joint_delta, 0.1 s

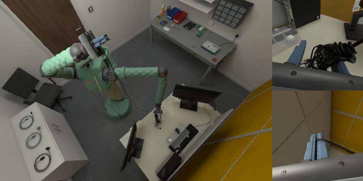R joints 148 -12 -77 50 8 -3 16, 460 503 1463, 15 84 53, 49 40 -78, 2. L joints 16 98 -86 104 95 57 -21, 439 778 152, 97 1 -23, -4 -97 -22, 50. Torso joints 827. Camera 869 700 1815, -45 -13 -89, -8 99 -10

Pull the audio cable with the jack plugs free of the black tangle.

R502504498502502502501498 L501502515499509428505500
